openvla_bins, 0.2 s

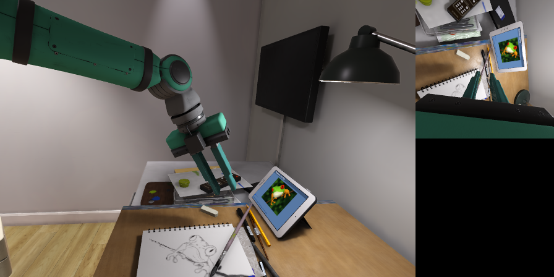R 39 112 517, 42 85 33, 89 -32 -32, 30. Camera 366, 5 -96 -27

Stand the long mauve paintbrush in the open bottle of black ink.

141 147 123 148 136 149 60
